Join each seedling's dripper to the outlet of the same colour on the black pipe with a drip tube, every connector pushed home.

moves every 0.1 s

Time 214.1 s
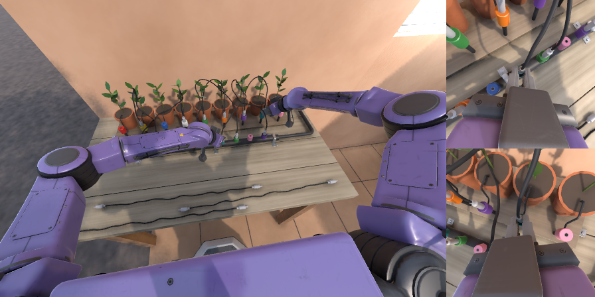C555 R555639408462576552580500560012e600556310 L501647371535576554584500445012e414584297

R500498499499500500500 L500498500500500500500
hold
hold
R500499500 L499499499
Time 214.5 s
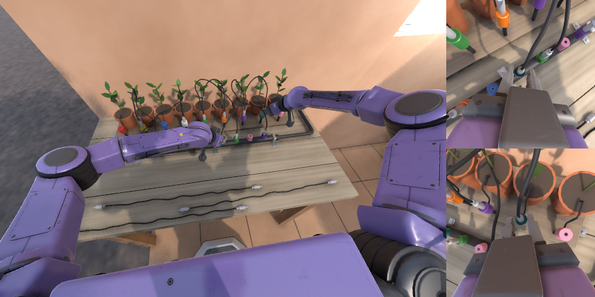C555 R554638407462577551580500560030e600555310 L501646371535576554584500445030e414583296

R503495497 L497495496
R506489493 L495489492
R509482488 L492483487
R509479485 L491480485
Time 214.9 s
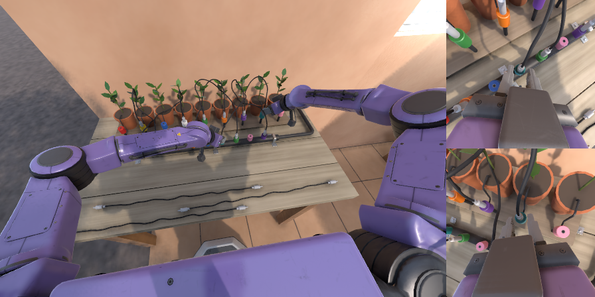C555 R556636406462577551580500560030e601553308 L500644368535576554584500445030e411582295

R507484488 L492484488
hold
hold
hold
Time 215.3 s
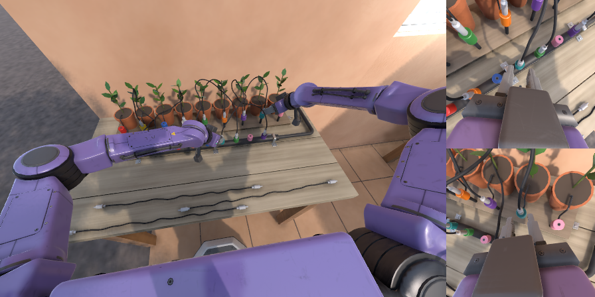C555 R558632403462577551580500560030e604550305 L498640366536576554584500445030e408579294

hold
hold
R506488491 L495494495
R512476481500499498500e516483480 L489488489499501502500
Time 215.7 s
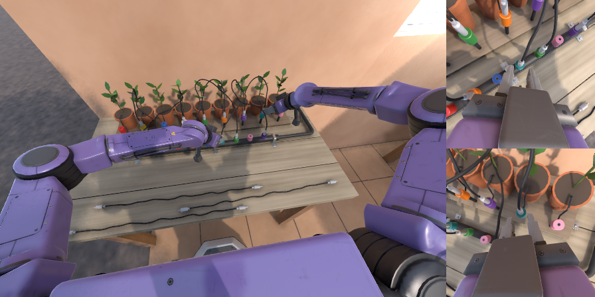C555 R558631403462577551580500560030e604549305 L498640365535576554584500445030e408579294

R518465469497496493500e517470471 L480482482496503507500
R519460459495492487492 L473479475492506512492
R515463453492490482500e507472477 L466480471489508516500e484473491
R510469451491489479500e495457473 L460483470488510519500e484474490
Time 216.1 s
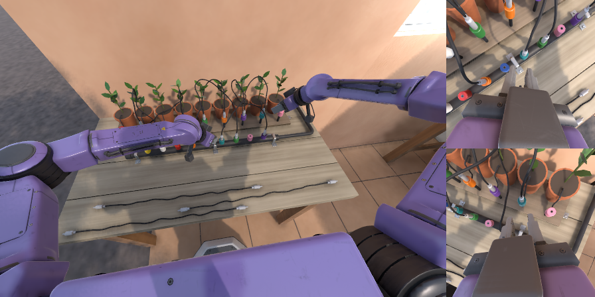C555 R563620392467582546576494565030e609539296 L490634359530583548581505441022e402572292

R504477452490488478500 L457487469487510520500e485477489
R500483452490488478500 L455490469487510520500
R495489452490488478500 L452493467487510520500
R491494452490488477500 L451495467487510520500
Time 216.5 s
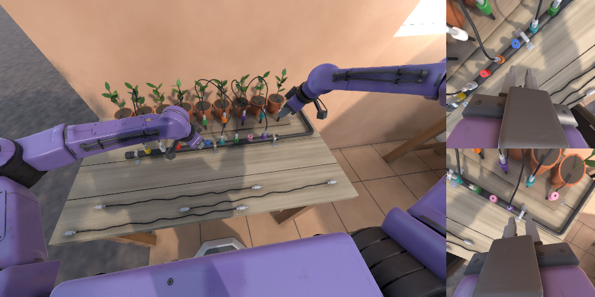C555 R564614379480591535566486574022e605527289 L479630351518592535573512433022e398565287

R488499453490488477500 L450497466487510520500e486483486
R484502453490488477500 L449498466487510521500e488486487
R481506453490488478500 L447501465487510521500e486488485
R478509454490488478500 L446502465487510521500e487489485
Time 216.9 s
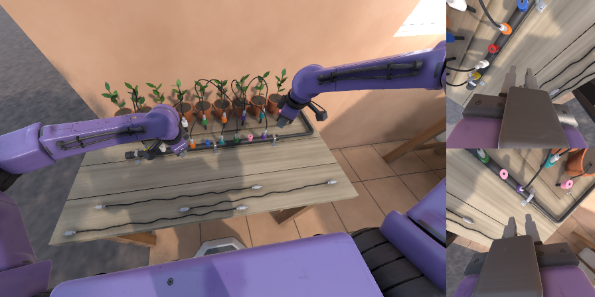C555 R559614362502597523550479584022e594517286 L461629339498598520561517423022e393560283

R475512454490488478500 L445504464487510520500e487489484
R473515455490488478500 L444505464487510520500e487492484
R471518455490488478500 L444507464487510520500e487494484
R470521455490488478500 L443508464487509521500e487496484
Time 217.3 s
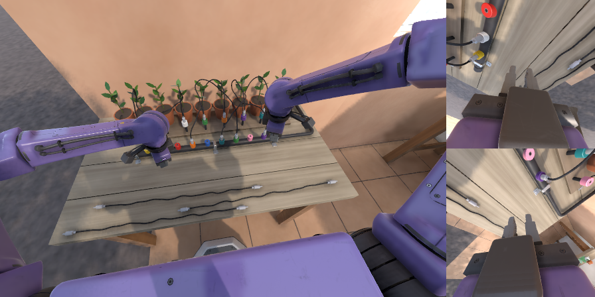C555 R551618348523596515533478592022e577512288 L444631328478597508548518414022e388557277

R469523456491488478500 L443510463487509521500e489498485
R468525457491488479500 L443511463487509521500e488499484
R468528458491488479500 L443513463487510521500e488502484
R467530459490488479500 L443515464487510521500e487505484
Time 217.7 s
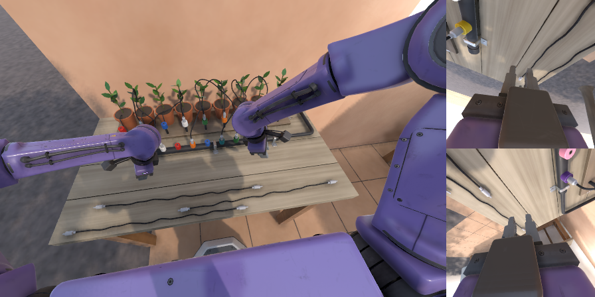C555 R541625334544589510515481597022e557512291 L426634316458591499536515408022e384557272

R467533460490488479500 L444518465487510520500
R468536462490488479500e441538519 L445521466487510520500
R471538466491489479500e452548525 L448524468487509520500
R475539470491489480500e461555528 L452526471488509520500
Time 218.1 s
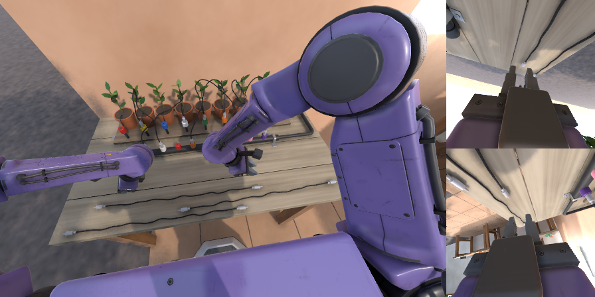C555 R531636322563577508499490600022e537523297 L409640305439579493523509403022e380560267

R482538476492490482500e467556525 L459527476489509518500
R488536482493491485500e474553521 L466526481490508516500
R494532488496494490500e486545519 L475526487
R498527492e497536518 L482523491
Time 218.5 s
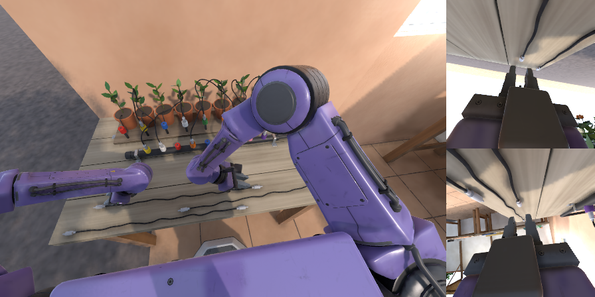C555 R526647316574566509489499599022e528540304 L398648299426567491514502401022e380564267

R501519496 L490516495
L495509497
hold
hold
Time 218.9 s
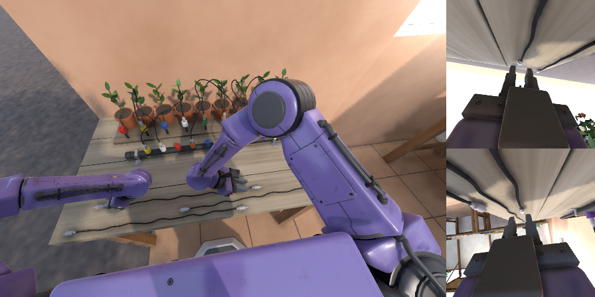C555 R526653314576564510487500599022e528545307 L394653297424565490513500401022e379567267

L500500500
hold
R506501501e506502504 L495501500
R515503503e517504511 L486503499500499501500
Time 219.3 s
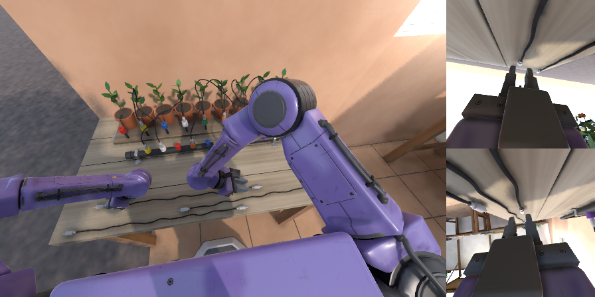C555 R527653315576564510487500599022e528545307 L393653297424565490513500401022e379567267

R524505504e523504514 L476505497
R530506505e524504514 L471506497
R529509505 L471509497500499500500
R525512504 L475513497
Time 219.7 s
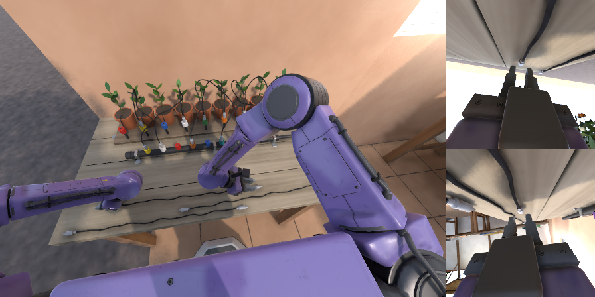C555 R534655316576565510487500599022e535547311 L386655297424564489514500401022e376569261

R518514503 L482515497
R511514502 L489514498
R506511501 L495511499
R503509500 L498508500
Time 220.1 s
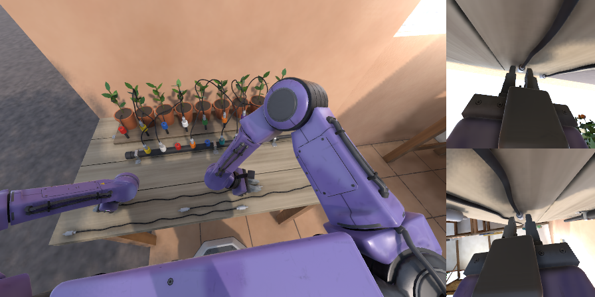C555 R539659317576564510487500599022e537549313 L381660296424564489514500401022e375570259

R501506500
L500503500
hold
hold
R500500500500500500478 L500501500500500500478
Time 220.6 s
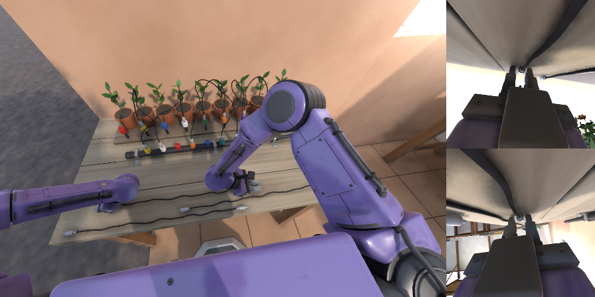C555 R539661317576565510487500599022e536551313 L381661296424564489514500401022e375571260

hold
hold
L500501500
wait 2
R496486501 L503487502
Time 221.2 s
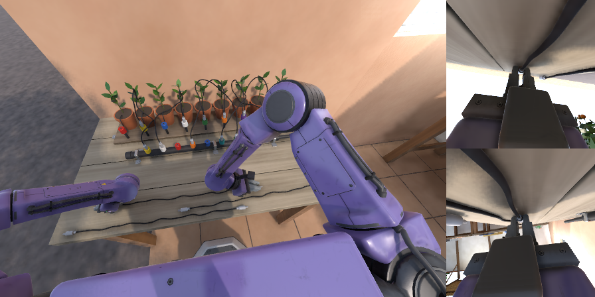C555 R539661317576565510487500599012e536551313 L381661296424564489514500401012e375571260

R493473502500500502500e509478495 L506472506501499498500e495491489
R488459506501502506500e519464493 L511454512504496495500e494485481
R485453509503505511500e530458491 L514444518508494491500
R482451513504506514500e535457489 L517439525510492488500
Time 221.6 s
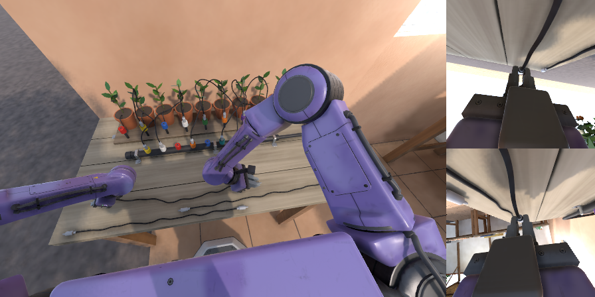C555 R537650318572568509489498599012e541541311 L384650299427568489517503402012e374567255

R480453517505507516500e537461488 L519439531511491487500
R478456520505507517500e537467488 L521441536512490486500
R476459522505508518500e536473489 L521444540512489485500
R475462524505508519500 L523446543513489484500
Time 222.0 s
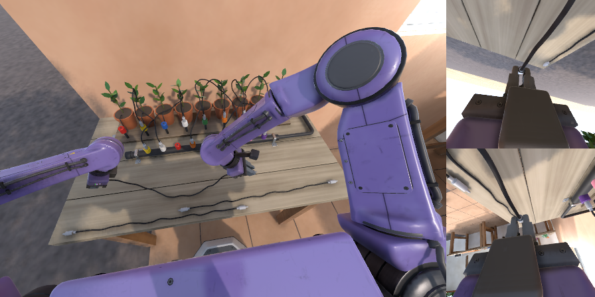C555 R530635324560580508498491600012e553530308 L390631309439579492529512405012e373561252

R474464526506508520500 L524447546513489484500
R473466527506508520500 L525449548514489484500
R473469528506509521500 L525452550514489483500
R472471529506509521500 L526456551514489482500
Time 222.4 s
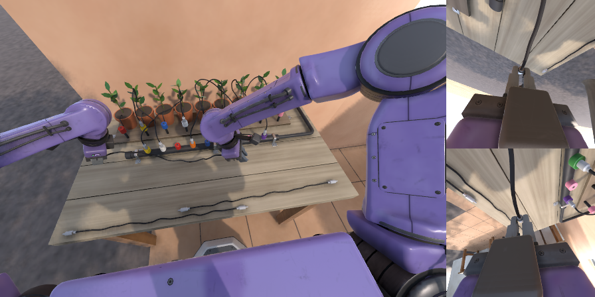C555 R521624332542590509509486599012e562525305 L397614324455589497543519412012e376553256

R472474529506509521500e525499499 L526459552515489482500
R472477530506509521500 L526463551515489482500
R472480529506509522500 L525467551515489483500e512493519
R473483529507509522500 L524471550515489483500
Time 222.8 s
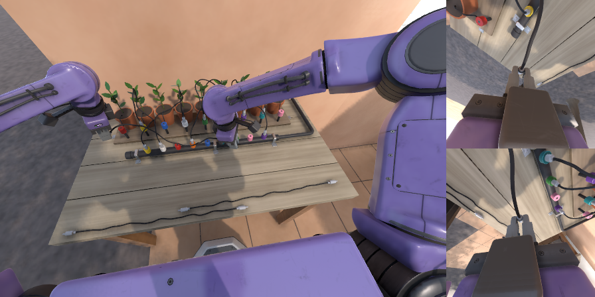C555 R512617341521597512523484596012e569525305 L405602340473596507557522421012e381548262

R473485528507509522500 L524476549515489483500
R473488527507509521500 L523480548515488482500
R474490526506508521500 L523484547515488482500
R475493526506508521500e515511506 L522489546515488482500
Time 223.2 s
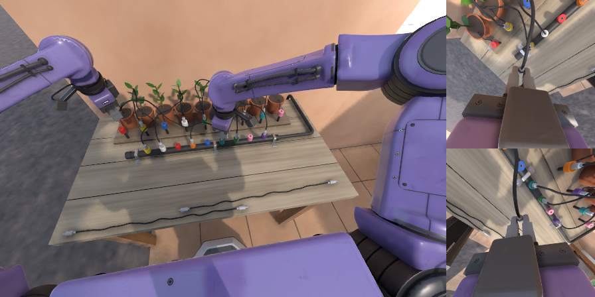C555 R504613350499598518536484592012e573527305 L413595356490597520571521433012e384548268

R476496525506508522500 L521493545515488483500
R477500524507509522500 L520499542515488483500e504512512
R478503522507509522500 L519503540515488483500
R479507521507509522500 L519509537515489483500
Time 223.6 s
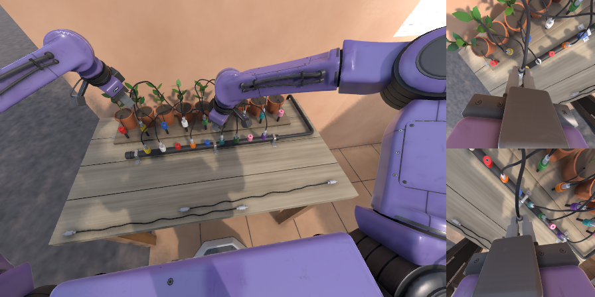C555 R496612358479594525548487587012e577531307 L420593369504594535582516446012e386550272

R480510519506509521500 L517514535515489483500
R482515518506509521500 L517522533515489483500
R483519517506509521500 L516528530515488483500
R484526514506508520500e494509507 L515539527514489484500
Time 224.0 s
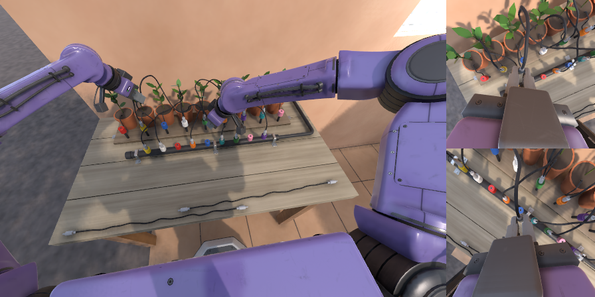C555 R490616364461585534558494581012e579534309 L425598380516585550591508459012e386555274

R485533512505506517500e486510509 L513548523512491486500
R487539508503504511500e483513511 L511557519508494491500
R490544506502502506500 L509562514e504527510
R493543503 L506562509e506525511
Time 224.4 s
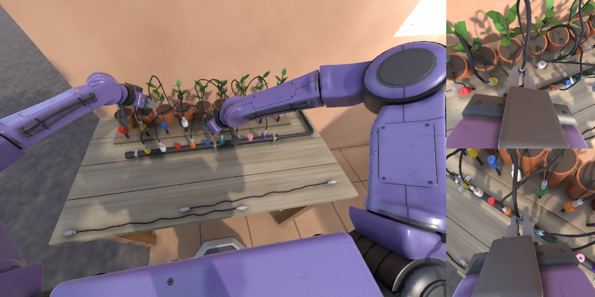C555 R486627368451577540563500577012e574538312 L429613388521577560594500467012e387562277

R496539502 L504557504e505524509
R499531500 L502546501
R500523500 L502534500
R500514500 L501521499
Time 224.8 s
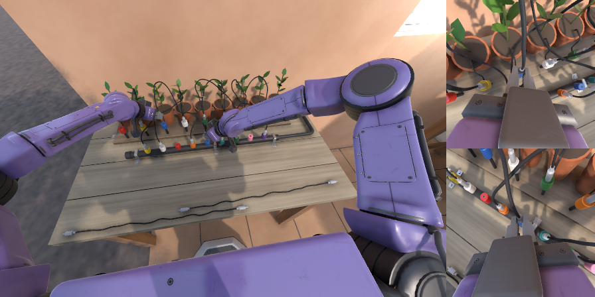C555 R485637368450577541563500577012e572545316 L430628389521577561594500467012e388568279

hold
hold
L500502499
hold
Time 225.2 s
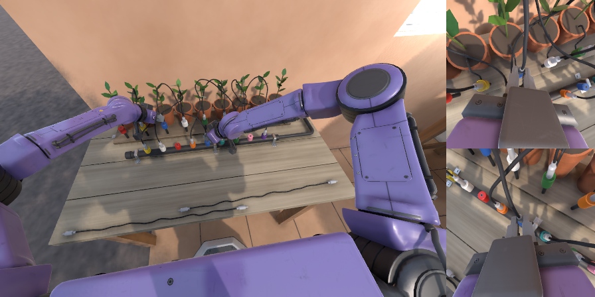C555 R485640368450576541563500577012e572547317 L430632389521577561594500467012e388569280

hold
hold
R500503500 L500504500
R500506500 L499508499500500499500
R500508500 L499509499
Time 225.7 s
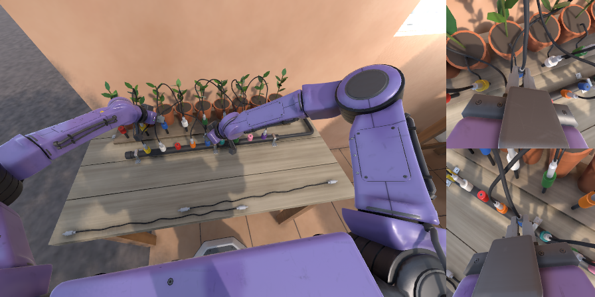C555 R485640368450577541563500577012e572548317 L430633389521577561594500467012e389570280

R500508500 L499508500
R500507500 L500506500
R500505500 L500505500
R500505500 L501505500
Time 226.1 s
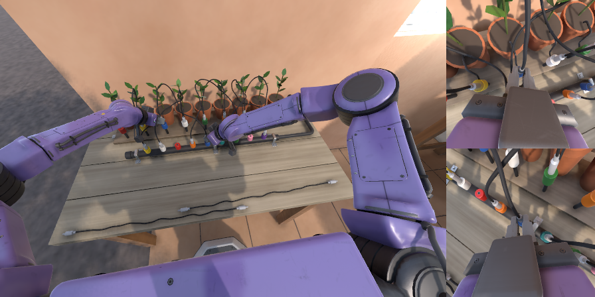C555 R485643368450576541563500577012e573550318 L430636388521577561594500467012e389571280

R500505500 L500505500
hold
L500504500
R500502500
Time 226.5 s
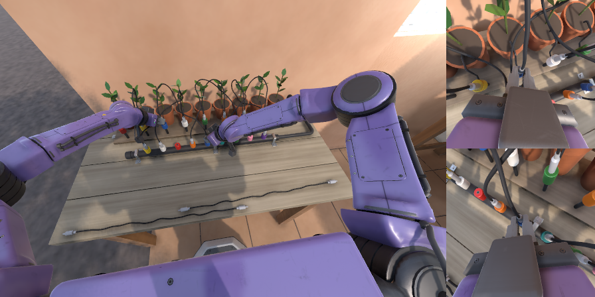C555 R484644368450576541563500577012e573551318 L430636389522576561594500467012e389571280

hold
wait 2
R500504500 L500506500
R500508500499499499500 L500510500499500501500
R500512500498499498500 L500514500498500501500
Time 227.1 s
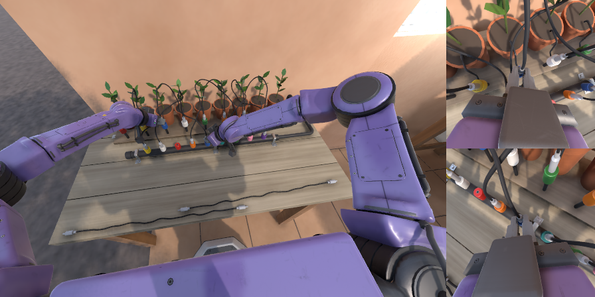C555 R484644369450576541563500577012e573552319 L430637389521576561594500467012e389571281

R499517501 L500519500497500501500
R499520501497500497500 L500522499495500501500
R499521501497500497500 L500524499
R499521501 L500524500494501501500
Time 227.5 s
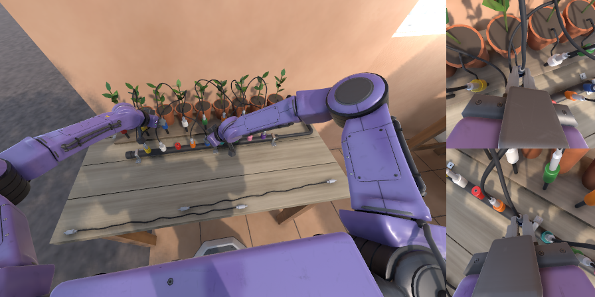C554 R484646370451577541563499577012e570553321 L430638391520576562595501468012e389572283

L500523500494501501500
hold
hold
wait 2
R500509500498500499500 L500510500498501500500
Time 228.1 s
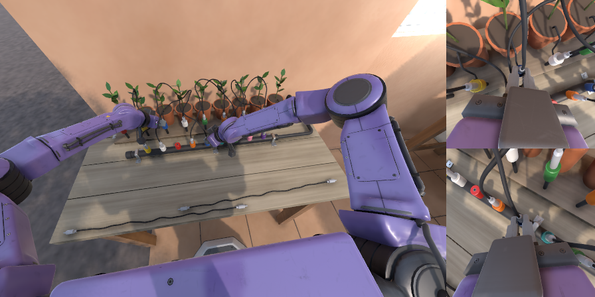C554 R484647370451577541563499578012e570553321 L429639390520577561595501468012e390572284

R500502500499500500500 L500503500499501499500e496501495
R500499500499500501500 L500500500500501499500e496502497
R500498500499500500518 L500499500500500499518
L500498500500500500500
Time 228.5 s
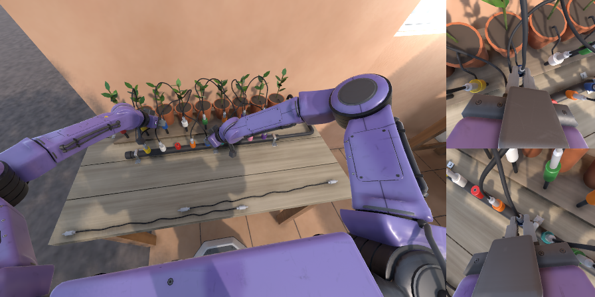C555 R485646368450577541563500578029e573553318 L430639388521577561594500467024e389572280

hold
R500499499
R501499499 L500499499
R504494497 L499495496
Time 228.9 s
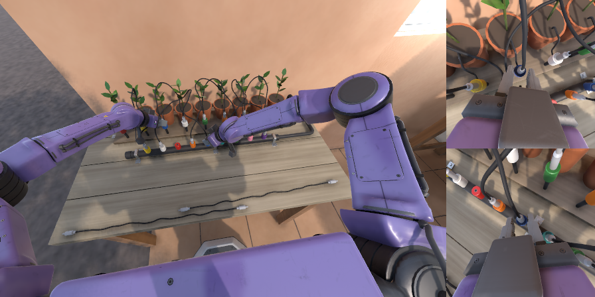C555 R485646368450577540563500577030e572552318 L430638388521577561594500467030e389572280

R508489494 L497489491
R511482490 L495483486
R513480489 L494480484
R510484491 L496484487
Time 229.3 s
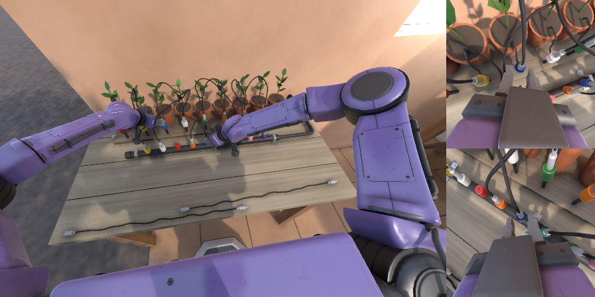C555 R487642366450577540563500577030e576548316 L429635386521577561594500467030e386569277

hold
hold
hold
hold
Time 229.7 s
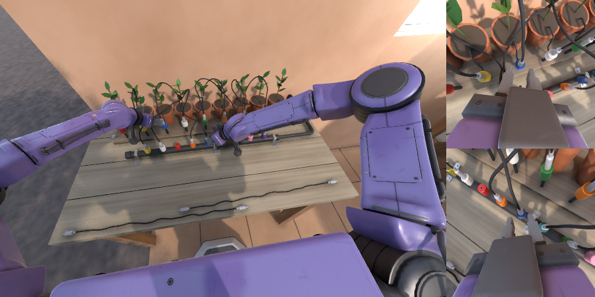C555 R489639364450577540563500577030e578546315 L428632383521577561594500467030e385568275

hold
R506494496 L497488489
R513488492500499498500 L493477478499501501500
R524483487498496493500 L491465464495504506500
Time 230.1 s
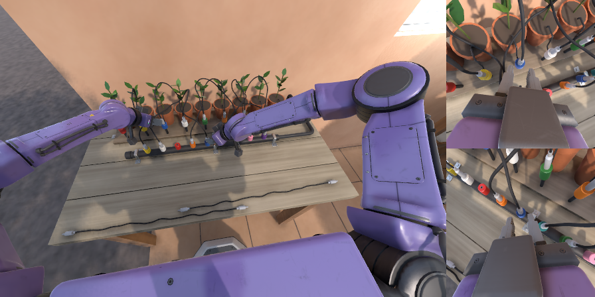C555 R490638363451577540563500578030e579545314 L428629381521577560594500467030e383567272

R534479484497494486492 L492460454491507511492e485481474
R542480483496492481500e499455475 L497462450487510515500e489480479
R547482482495491479500 L502469449485512517500
R550487480493490478500 L508477451484512518500
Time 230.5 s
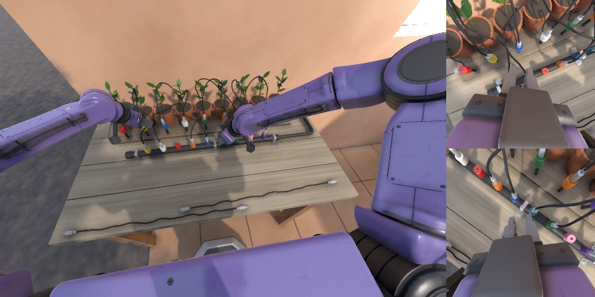C555 R502632359462586535557492582022e580532308 L426618367516585550591508458022e379561266

R553491479493490477500 L513484452484512519500
R555494478493490477500 L517489453484512519500
R557495477493490477500 L520494454484512519500e510481509
R558497477493490477500e519492485 L523499454484512518500e514481514
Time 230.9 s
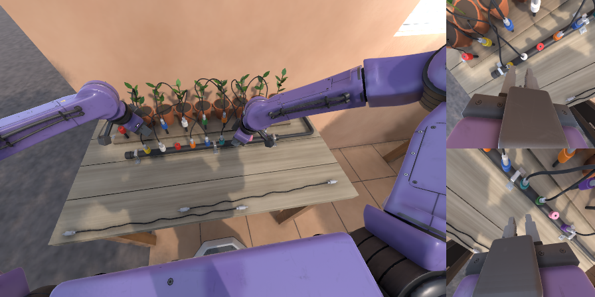C555 R516629353478594527547486587022e587528302 L430614353505593536583516447022e380554265

R559499477493490476500e516492485 L526502455484512518500e517481518
R561501477493490476500 L529506456484512519500e522479522
R563503477494490476500 L532509457483512519500e527479526
R564504476494490477500 L534512457483512519500
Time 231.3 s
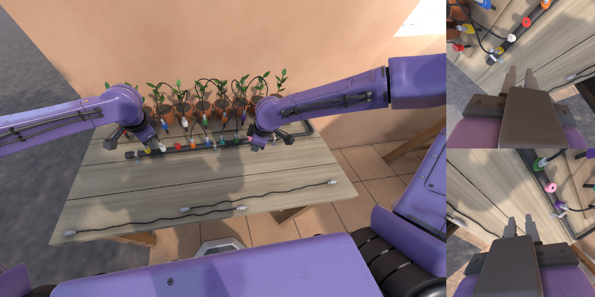C555 R535629346499598519533483593022e593526297 L438614339490597520571521433022e386548271

R564505476494490477500 L535515458484512518500
R565506476494490476500 L536518458484512518500
R566508475493490476500e502492491 L538520459484512518500e551485536
R566510475493490476500e501494493 L539523460484512518500e557490537
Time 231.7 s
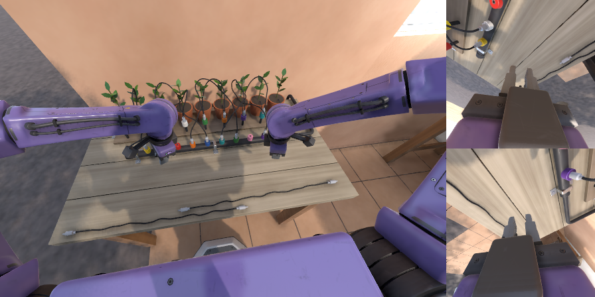C555 R557631338524596513516482597022e595522293 L451620325469595504556521420022e399542281

R566512475494490476500e501496496 L540525461485512518500e563496537
R566514476494490476500e497497499 L540528461485512518500e568501535
R566515476494490476500e494499503 L540530462485512518500e572507532
R565517476494490476500e490502509 L538533463485511517500e575515528
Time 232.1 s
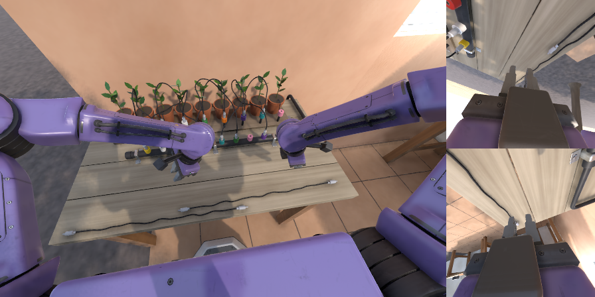C555 R578635330546588511502486599022e595522292 L463628312451587494540517410022e420541293

R563520476494490477500e487506515 L537535465485511517500e576522523
R560523478494490477500e484512523 L534537468485511517500e575529518
R555525481494491478500e482519529 L530539471485511516500e571535512
R547526485495492480500e481526533 L523538476487510515500e561537507
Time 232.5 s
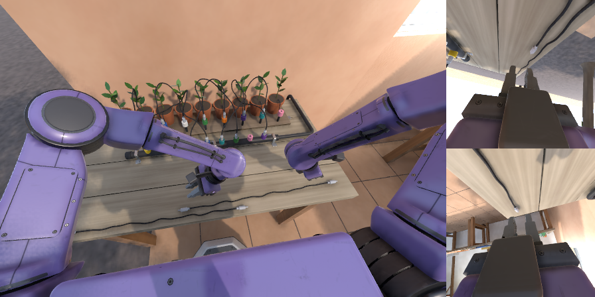C555 R597642323565575512489494599022e591525297 L474640302434574488527508404022e444549299

R538526489496493483500e482529532 L516536481489509512500e548537503
R528525492497495488500e488529527 L508531487493506508500e528536503
R519523495e495525519 L502527491496504504500e509533504
R511516497 L499518495e498525504
